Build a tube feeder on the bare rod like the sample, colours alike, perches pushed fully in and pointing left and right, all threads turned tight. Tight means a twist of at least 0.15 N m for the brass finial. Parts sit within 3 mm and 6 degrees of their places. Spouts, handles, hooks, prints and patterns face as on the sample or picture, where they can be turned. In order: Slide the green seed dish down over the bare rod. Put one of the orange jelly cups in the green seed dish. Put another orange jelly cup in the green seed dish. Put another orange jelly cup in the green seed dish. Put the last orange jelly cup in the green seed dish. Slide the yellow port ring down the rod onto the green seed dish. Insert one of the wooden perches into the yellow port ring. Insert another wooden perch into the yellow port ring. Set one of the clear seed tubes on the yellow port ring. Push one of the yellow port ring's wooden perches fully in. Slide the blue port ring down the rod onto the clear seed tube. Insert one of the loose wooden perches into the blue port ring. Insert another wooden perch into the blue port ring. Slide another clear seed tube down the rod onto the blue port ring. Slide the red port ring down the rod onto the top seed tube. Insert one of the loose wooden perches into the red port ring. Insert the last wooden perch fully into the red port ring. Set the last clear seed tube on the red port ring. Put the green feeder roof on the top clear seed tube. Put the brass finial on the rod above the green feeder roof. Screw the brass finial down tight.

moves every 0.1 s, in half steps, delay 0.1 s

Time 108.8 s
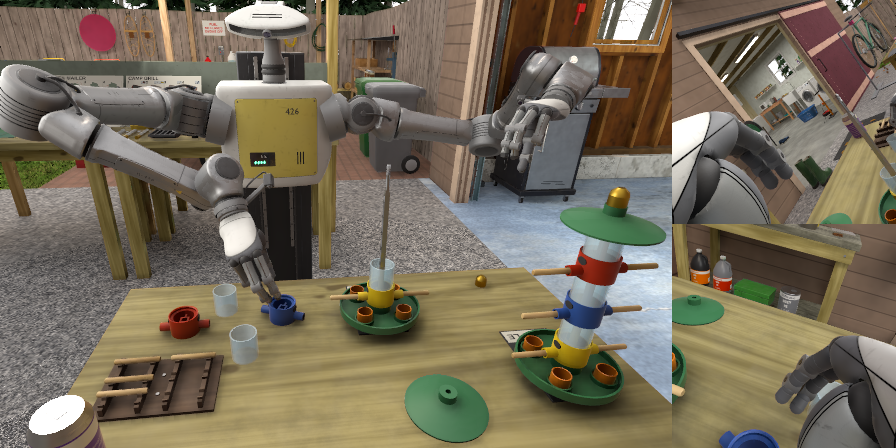C524 R466609418541591506514500401067t512509634i525593635m507592635r489543571e360529435 L587551445467587462557550565066t512490634i525408636m507408635r489456572e609563553

hold
hold
hold
R512516504
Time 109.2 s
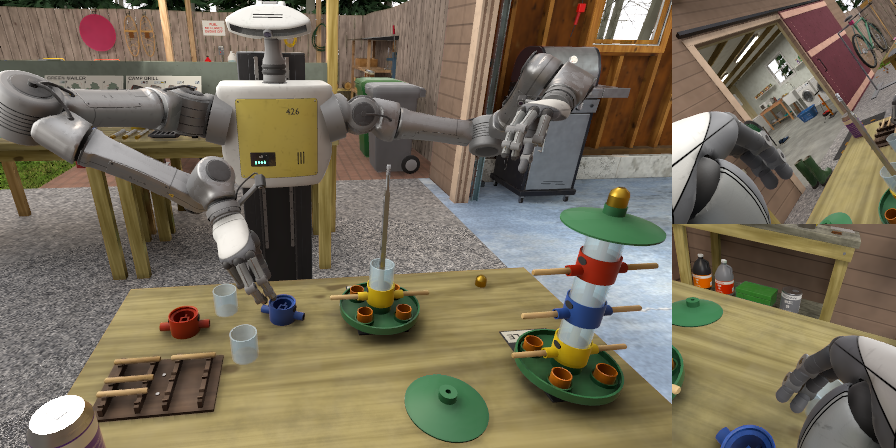C524 R466609418542591506514500401067t512509634i525593635m507592635r489543571e359530435 L587551445467587463557550565066t512490634i525408636m507408635r489456572e609563553

R523532505
R526540506
R522538504e531534485
R512534504500502500500e524526488
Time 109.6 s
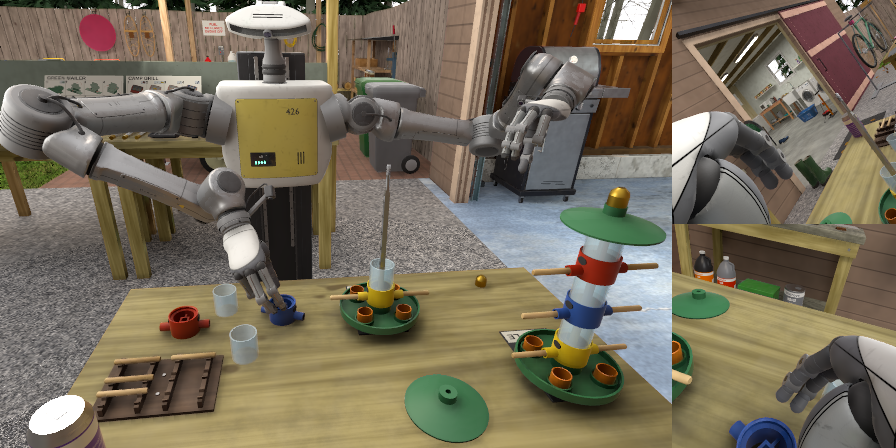C524 R472617418542591506514500401067t512509634i525593635m507592635r489543571e366537432 L587552445467587463557550565066t512490634i525408636m507408635r489456572e609563553

R502528503t500502500i500498500m500498500e510524493
R498518501t501505500i500494500m500495500e506522498
R498512501e500512497
R498504501t501504500i500495500m500495500e504504499
